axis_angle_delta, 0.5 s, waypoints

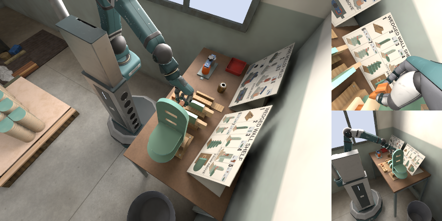R -67 -526 264, -28 -5 -96, 12 -99 2, 8, tips 15 32 124, 16 64 125, 6 45 63. Base. Camera -433 -700 900, 40 29 -87, 57 -82 -2

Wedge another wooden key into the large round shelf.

position: -4.2 -0.1 -1.2; rotation: -0.71 0.43 -0.55 4.8; gripper: 0.0; thumb: 0.1 1.3 -0.4; index: 0.2 -1.3 -0.4; middle: 0.0 0.0 0.0
base: 0.0 0.0 0.0
